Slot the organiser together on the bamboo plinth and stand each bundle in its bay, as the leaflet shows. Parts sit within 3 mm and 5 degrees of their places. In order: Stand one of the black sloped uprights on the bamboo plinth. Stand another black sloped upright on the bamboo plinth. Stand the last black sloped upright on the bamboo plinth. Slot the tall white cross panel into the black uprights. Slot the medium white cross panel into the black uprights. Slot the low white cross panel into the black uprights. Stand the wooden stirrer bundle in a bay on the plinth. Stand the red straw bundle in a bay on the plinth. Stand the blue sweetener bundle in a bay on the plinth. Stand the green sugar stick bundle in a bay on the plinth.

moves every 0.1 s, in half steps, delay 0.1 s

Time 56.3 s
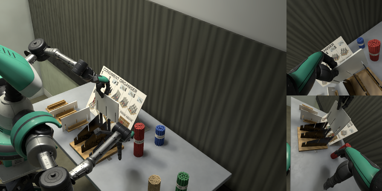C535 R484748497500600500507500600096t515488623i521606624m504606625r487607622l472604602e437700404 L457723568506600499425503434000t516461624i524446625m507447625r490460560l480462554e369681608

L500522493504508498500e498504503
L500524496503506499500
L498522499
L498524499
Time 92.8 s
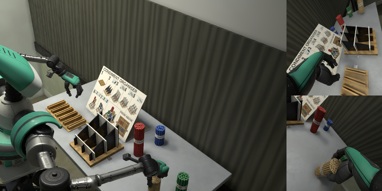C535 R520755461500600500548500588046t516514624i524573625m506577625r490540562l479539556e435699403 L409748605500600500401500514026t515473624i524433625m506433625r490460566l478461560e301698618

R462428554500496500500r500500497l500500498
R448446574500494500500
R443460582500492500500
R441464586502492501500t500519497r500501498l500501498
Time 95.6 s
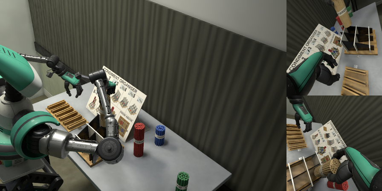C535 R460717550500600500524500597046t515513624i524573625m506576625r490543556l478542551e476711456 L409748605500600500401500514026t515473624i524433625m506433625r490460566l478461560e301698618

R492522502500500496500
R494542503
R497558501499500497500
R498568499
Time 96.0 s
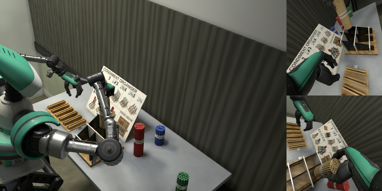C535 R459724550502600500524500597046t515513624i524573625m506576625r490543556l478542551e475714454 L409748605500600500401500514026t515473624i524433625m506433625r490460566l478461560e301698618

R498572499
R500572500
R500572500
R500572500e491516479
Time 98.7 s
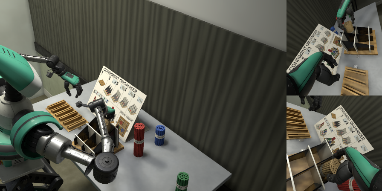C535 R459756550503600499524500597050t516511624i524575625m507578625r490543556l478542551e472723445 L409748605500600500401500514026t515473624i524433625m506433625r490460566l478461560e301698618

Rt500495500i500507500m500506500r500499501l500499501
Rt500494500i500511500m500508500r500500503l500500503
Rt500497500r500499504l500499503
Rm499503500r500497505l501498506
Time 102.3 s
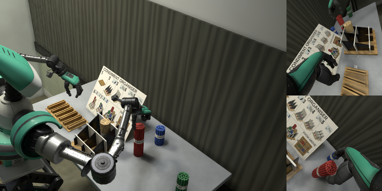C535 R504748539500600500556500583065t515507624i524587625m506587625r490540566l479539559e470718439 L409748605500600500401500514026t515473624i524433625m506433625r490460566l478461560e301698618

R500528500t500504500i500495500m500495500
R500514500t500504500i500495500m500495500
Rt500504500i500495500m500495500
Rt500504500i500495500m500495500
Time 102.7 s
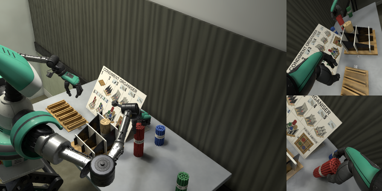C535 R504753539500600500555500583054t515512624i524581625m506581625r490540566l479539559e469719438 L409748605500600500401500514026t515473624i524433625m506433625r490460566l478461560e301698618

R498500499t500504500i500495500m500495500
Rt500499500i500495500m501500500
Ri500495500m500501500
R500500500t500504500i500499500m500498500
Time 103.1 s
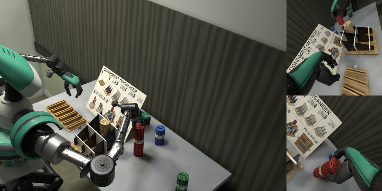C535 R504753539500600500556500583050t515512624i524576626m507578626r490540566l479539559e469719438 L409748605500600500401500514026t515473624i524433625m506433625r490460566l478461560e301698618

Rt501513499i500497499m500494499r500500498l500500498
Rt501520498i499495499m500491498r500500497
Rt501519497i499492498m500491497l500500497
Rt501518497i499490498m499489497r500500497
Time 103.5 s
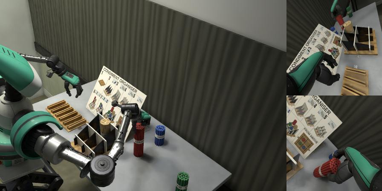C535 R504753539500600500556500583047t515515625i524575625m507578626r490540564l479539558e469719438 L409748605500600500401500514026t515473624i524433625m506433625r490460566l478461560e301698618

Rr500500497l501501498
R500496500i499491499l501501498
R500482500t501518497m500490498r500500497l501501498
R500464500
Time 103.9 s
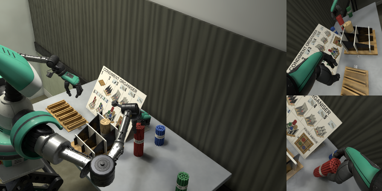C535 R504752539500600500556500583046t515515624i524574625m506577625r490540560l479540555e469719438 L409748605500600500401500514026t515473624i524433625m506433625r490460566l478461560e301698618

R500438500r500501497l500500498
R500416500
R498404499l500500498
R498402499r499501498
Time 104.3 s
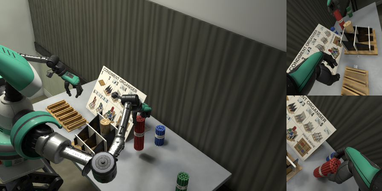C535 R504736540500600500556500583046t515515624i524574625m506577625r491541558l479541553e471716441 L409748605500600500401500514026t515473624i524433625m506433625r490460566l478461560e301698618

R500402500
R497402501l500501499e514470536
R485404505e513466538
R471408511r500502499l500501499
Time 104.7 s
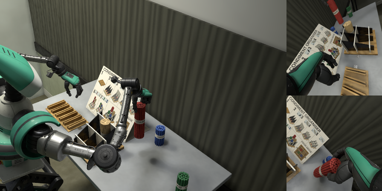C535 R503715540500600500556500583046t515515624i524574625m506577625r490542556l478541551e474710449 L409748605500600500401500514026t515473624i524433625m506433625r490460566l478461560e301698618

R451420520
R430436529
R413458535
R405472540
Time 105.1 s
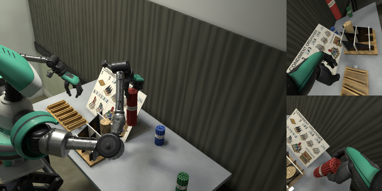C535 R489701546500600501556499583046t515515624i524574625m506577625r490543556l478542551e476705459 L409748605500600500401500514026t515473624i524433625m506433625r490460566l478461560e301698618

R402480541
R402482541e500474556
R401482540e497466554
R401482540499500502500e491452551
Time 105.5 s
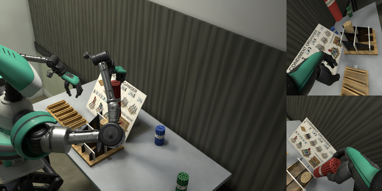C535 R468697555500600500556499583046t515515624i524574625m506577625r490543556l478542551e476699470 L409748605500600500401500514026t515473624i524433625m506433625r490460566l478461560e301698618

R403496539e490458545
R412514537e492462534
R434544526e494486518
R459566515
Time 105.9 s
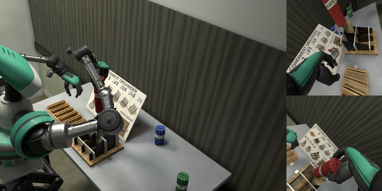C535 R449700563500600500556500583046t515515624i524574625m506577625r490543556l478542551e474692478 L409748605500600500401500514026t515473624i524433625m506433625r490460566l478461560e301698618

R482558508
R496540502
R500522500t500518497
R499510497
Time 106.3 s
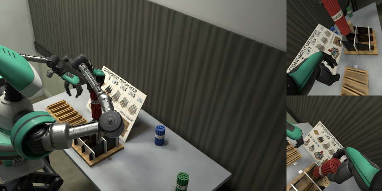C535 R447710564500600500556500583046t515515624i524574625m506577625r490543556l478542551e475696478 L409748605500600500401500514026t515473624i524433625m506433625r490460566l478461560e301698618

hold
R500500500
hold
hold
hold
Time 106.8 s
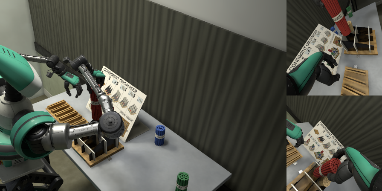C535 R447710564500600500556500583046t515515624i524574625m506577625r490543556l478542551e475696477 L409748605500600500401500514026t515473624i524433625m506433625r490460566l478461560e301698618

R501514503
R502534504
R501558503
R500576500
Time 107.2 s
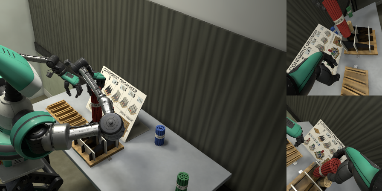C535 R447715564500600500556500583046t515515624i524574625m506577625r490543556l478542551e476698477 L409748605500600500401500514026t515473624i524433625m506433625r490460566l478461560e301698618

R500584500
R500586500e505534480
R500586500
R500582500
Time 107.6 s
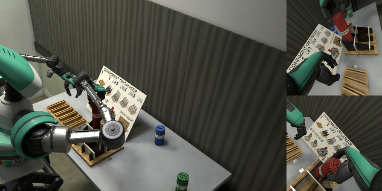C535 R447734564500600500556500583046t515515624i524574625m506577625r490543556l478542551e477706474 L409748605500600500401500514026t515473624i524433625m506433625r490460566l478461560e301698618

R500562500502500501500
R500542500
R498522499
R498510499
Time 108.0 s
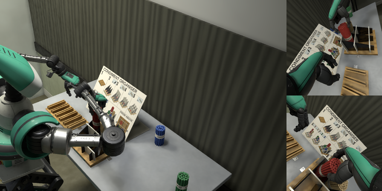C535 R447746564499600501556500583046t515515624i524574625m506577625r490543556l478542551e477712471 L409748605500600500401500514026t515473624i524433625m506433625r490460566l478461560e301698618

hold
hold
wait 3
R501504498
R502508497
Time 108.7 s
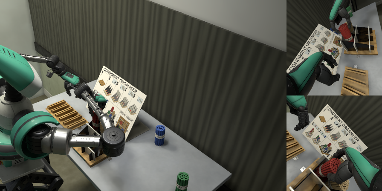C535 R447747564500600501556500583046t515515624i524574625m506577625r490543556l478542551e477713471 L409748605500600500401500514026t515473624i524433625m506433625r490460566l478461560e301698618

R501508498
R500508500
hold
hold
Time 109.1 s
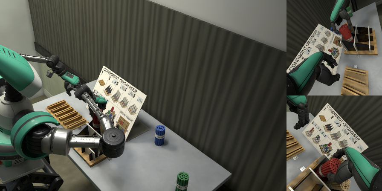C535 R447749564500600501556500583046t515514624i524574625m506577625r490543556l478542551e477714470 L409748605500600500401500514026t515473624i524433625m506433625r490460566l478461560e301698618

Rt500514498i499493499m501493498
Rt500505500i500498500m500497500
Rt500499500i500501500m500501500
Rt500499500i500501500
Rt500499500i500502500m500502500
Rt500498500i500502500m500502500
Rt500495500i500508500m500506500r500499501l500499501
Rt500493500i500510500m500508500r500499502
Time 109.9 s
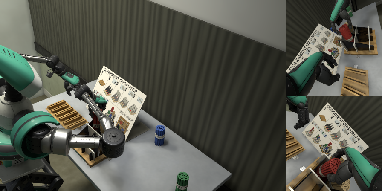C535 R447749564500600501556500583052t515511624i524577626m506580626r490543556l478542551e477714470 L409748605500600500401500514026t515473624i524433625m506433625r490460566l478461560e301698618

Rt500496500m500506500r500498506l501498505
Rr500499504l501499504
Ri500501500r500498507l501498504
Rr500499505l500499504
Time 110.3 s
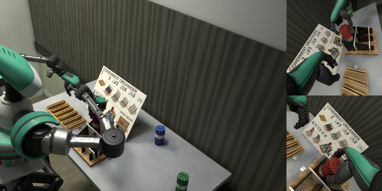C535 R447749564500600501556500583065t514507624i524587626m506587626r490541561l479540555e477714470 L409748605500600500401500514026t515473624i524433625m506433625r490460566l478461560e301698618

Rl500499504
Rr500500502l500500503
hold
R501498498t501497500i500503500m500503500
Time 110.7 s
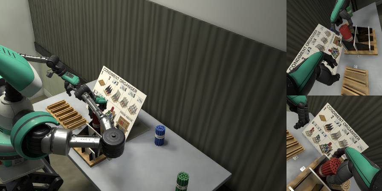C535 R447749564500600501556500583065t514507624i524587626m506587626r490540565l478539559e477714470 L409748605500600500401500514026t515473624i524433625m506433625r490460566l478461560e301698618

R501486498t501495500i500506500m500506500
R500468500
R507442500t500497500
R520426498e499466502
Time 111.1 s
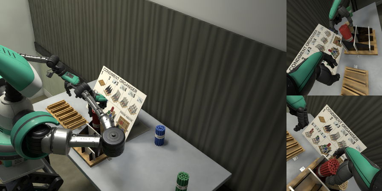C535 R448742564500600501556500583075t515502624i524592626m506592626r490540566l478539560e477711471 L409748605500600500401500514026t515473624i524433625m506433625r490460566l478461560e301698618

R548438498498502499500e501468482
R576462496498506499500
R591496495500506500500
R596522493502506501500
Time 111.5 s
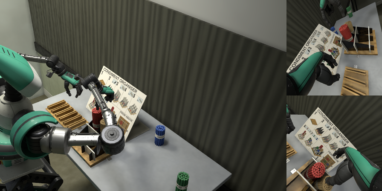C535 R460733563500600500558500581076t515501624i524592626m506592626r490540566l478539560e477707468 L409748605500600500401500514026t515473624i524433625m506433625r490460566l478461560e301698618

R598534494500506500500
R598536494500506500500
R597536496501506498500
R597536496501506498500
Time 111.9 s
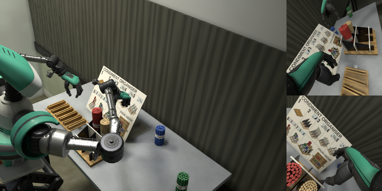C535 R484742562499600500562501579076t515501624i524592626m506592626r490540566l478539560e476712459 L409748605500600500401500514026t515473624i524433625m506433625r490460566l478461560e301698618

R595536495501506498500
R596536493501506498500
R597534496501506498500e500506500
R597534496501506498500e501506510
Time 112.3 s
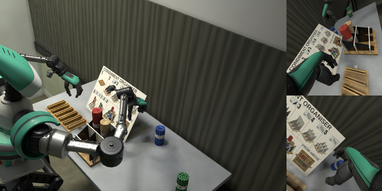C535 R502749561499600500564501576076t515501624i524592626m506592626r490540566l478539560e476714458 L409748605500600500401500514026t515473624i524433625m506433625r490460566l478461560e301698618

R595534495501506498500e501508514
R595536495501506498500
R593536496501506498500
R585534496
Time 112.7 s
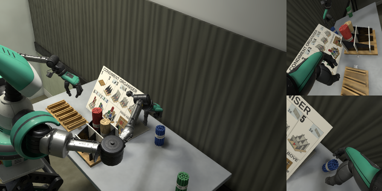C535 R525758559499600500568501573076t515501624i524592626m506592626r490540566l478539560e476717463 L409748605500600500401500514026t515473624i524433625m506433625r490460566l478461560e301698618

R563522499501504498500
R537512500
R515504502
R507500500
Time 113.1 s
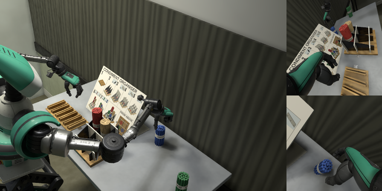C535 R535761559500600500569500572076t515501624i524592626m506592626r490540566l478539560e476718467 L409748605500600500401500514026t515473624i524433625m506433625r490460566l478461560e301698618

hold
hold
R499500502
hold
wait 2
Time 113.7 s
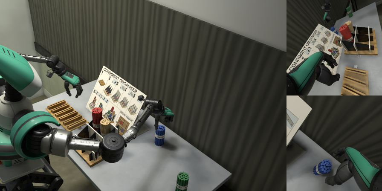C535 R535761559500600500569500572076t515501624i524592626m506592626r490540566l478539560e476718468 L409748605500600500401500514026t515473624i524433625m506433625r490460566l478461560e301698618

R494506510
R486516520
R488526516
R495530509
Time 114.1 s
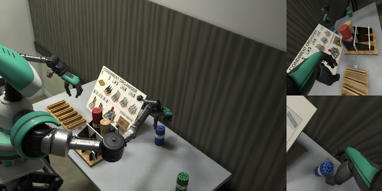C535 R533765562500600500569500572076t515501624i524592626m506592626r490540566l478539560e476719469 L409748605500600500401500514026t515473624i524433625m506433625r490460566l478461560e301698618

R499520502
hold
hold
hold
R500510500t500505500i500496500m500495500
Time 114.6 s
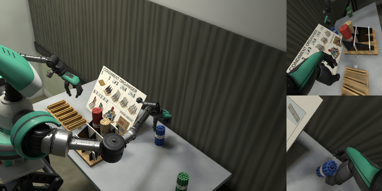C535 R533767562500600500569500572076t515501624i524592626m506592626r490540566l478539560e476720470 L409748605500600500401500514026t515473624i524433625m506433625r490460566l478461560e301698618

R500520500
R500526500t500505500i500496500m500495500
R500522500t500504500i500496500m500495500
R499514502t500504500i500496500m500495500
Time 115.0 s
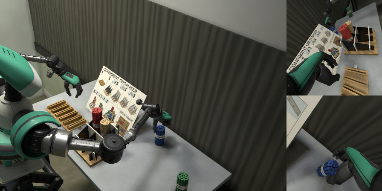C535 R533772562500600500569500572067t515506624i524588626m506587626r490540566l478539560e476722470 L409748605500600500401500514026t515473624i524433625m506433625r490460566l478461560e301698618

Rt500504500i500496500m500495500
R498500499t500504500i500496500m500495500
Rt500504500i500495500m500495500
Rt500504500i500495500m500495500
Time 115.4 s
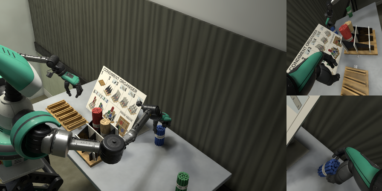C535 R533773562500600500569500572057t515511624i524583626m506581626r490540566l478539560e476722470 L409748605500600500401500514026t515473624i524433625m506433625r490460566l478461560e301698618

Rt500504500i500495500m500494500
Rt500499500i500495500m500499500
Ri500495500
Ri500494500
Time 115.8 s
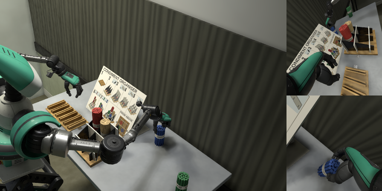C535 R533773562500600500569500572051t515512625i524577626m506578626r490540566l478539560e476722470 L409748605500600500401500514026t515473624i524433625m506433625r490460566l478461560e301698618

Ri500494500
Rt500501500i500499500m500499500
Rt500509499i499498499m500496499l500500499
R500496500t501516498i499496498m500493498r500500497l501500497
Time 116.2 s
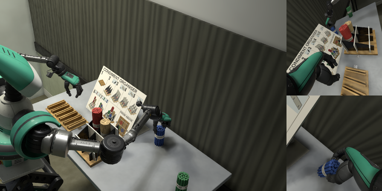C535 R533773562500600500569500572050t515510624i524573626m506578626r490540566l478539560e476722470 L409748605500600500401500514026t515473624i524433625m506433625r490460566l478461560e301698618

R500482500t501519497i499492498m500491497
R500462500t501517498r500500497l501501497e504480498
R498434499t501518498i499490499m500490498r500500497l501501497e505470499
R495410497500498500500e505466496
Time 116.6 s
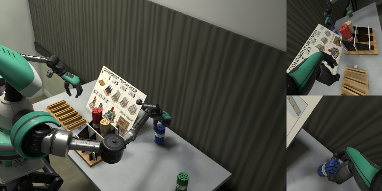C535 R533769562500600500569500572046t515514624i524573625m506576625r490540563l479539557e476721470 L409748605500600500401500514026t515473624i524433625m506433625r490460566l478461560e301698618

R484398495500490500500r500500497l500500498e503466490
R469402489500482500500r500500497l500500498e505468484
R447414483500468500500
R427428478498456499500
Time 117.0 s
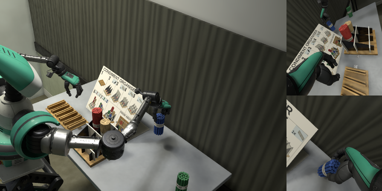C535 R528747561500600501562499579045t515514624i524572625m506576625r490540559l479540553e477712465 L409748605500600500401500514026t515473624i524433625m506433625r490460566l478461560e301698618

R411442474500448500500r500501498l500501499
R403452472499442502500
R400456470499440502500
R400456470499438502500r499501499l500501499
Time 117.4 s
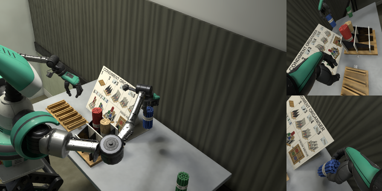C535 R512736556501600500532499595045t515514624i524572625m506576625r490541557l479541552e476711458 L409748605500600500401500514026t515473624i524433625m506433625r490460566l478461560e301698618

R400458470499438502500e495490476
R399458471499440502500e497488485
R399458471499440502500r500502499e498490492
R399458471499440502500
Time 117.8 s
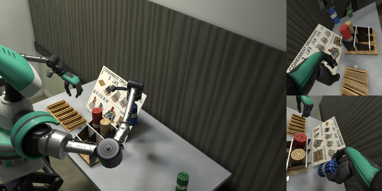C535 R488725549501600501482500598045t515514624i524572625m506576625r490542556l478541551e475709451 L409748605500600500401500514026t515473624i524433625m506433625r490460566l478461560e301698618

R400456472499440502500
R399460471499438502500
R399458471499438502500
R400464472497440501500
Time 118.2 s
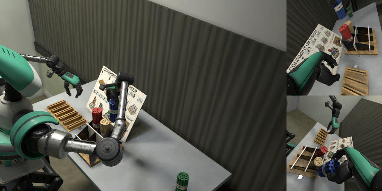C535 R466716543501600501441500581045t515514624i524572625m506576625r490543556l478542551e475708454 L409748605500600500401500514026t515473624i524433625m506433625r490460566l478461560e301698618

R407490474497444501500e504496521
R416522477498450503500
R445556484498466503500
R472580493499482502500
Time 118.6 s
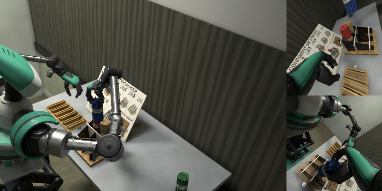C535 R447716538501600500415500552045t515514624i524572625m506576625r490543556l478542551e476710456 L409748605500600500401500514026t515473624i524433625m506433625r490460566l478461560e301698618

R490592497
R498588499
R500566500
R500542500e496508486
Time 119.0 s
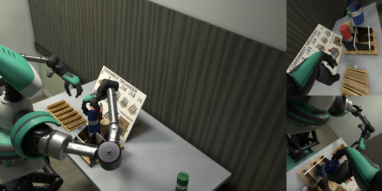C535 R445735537500600500412500548045t515514624i524572625m506576625r490543556l478542551e474716451 L409748605500600500401500514026t515473624i524433625m506433625r490460566l478461560e301698618

R499522502e499500495
R500510500
hold
hold
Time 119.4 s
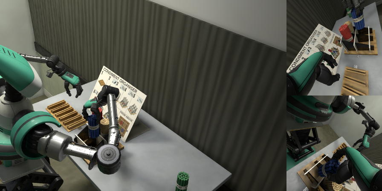C535 R445740537500600500412500548045t515514624i524572625m506576625r490543556l478542551e474717450 L409748605500600500401500514026t515473624i524433625m506433625r490460566l478461560e301698618

hold
hold
hold
R496514495501500503500
R494532490
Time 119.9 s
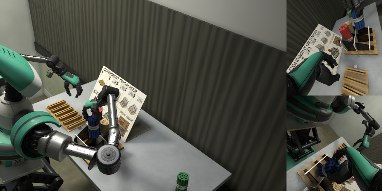C535 R445740537500600500413500548045t515514624i524572625m506576625r490543556l478542551e474717450 L409748605500600500401500514026t515473624i524433625m506433625r490460566l478461560e301698618

R496556491
R499574497
R499584502
R499582502
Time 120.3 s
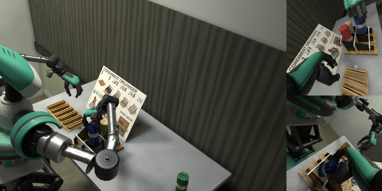C535 R444756536499600500412499548045t515514624i524572625m506576625r490543556l478542551e472721446 L409748605500600500401500514026t515473624i524433625m506433625r490460566l478461560e301698618

R500564500
R501540498
R499522497
R500510500
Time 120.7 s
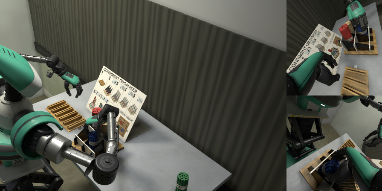C535 R444766536499600500412499548045t515514624i524572625m506576625r490543556l478542551e471724445 L409748605500600500401500514026t515473624i524433625m506433625r490460566l478461560e301698618

hold
hold
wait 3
R498502499
R499506497
